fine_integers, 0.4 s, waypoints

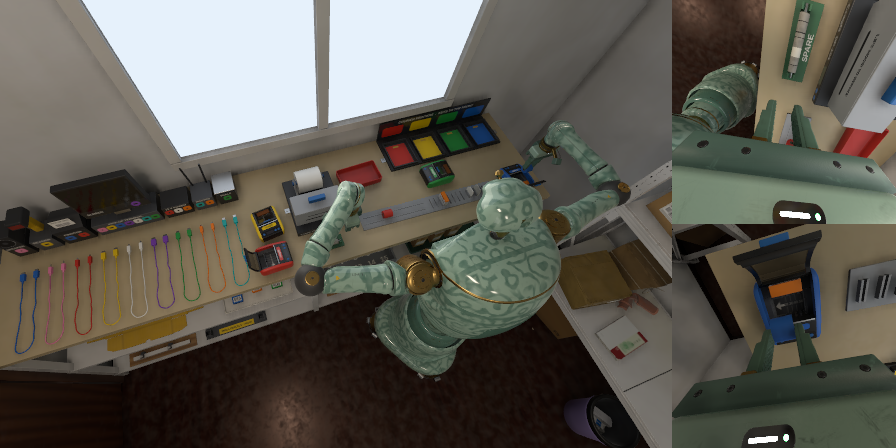R 423 -534 938, 0 0 -100, 0 100 0, 30. L 372 348 997, -1 0 -100, 100 -3 -1, 23. Base. Camera -102 591 2043, 42 -18 -89, -33 -94 3
42262,-53404,93848,54,31386,-18,2967,37248,34836,99723,-22543,-21800,88,2268,0,0,0

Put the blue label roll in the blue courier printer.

41304,-53560,89350,49,31390,-17,2340,37237,34845,99722,-22492,-21907,154,2268,1,0,0
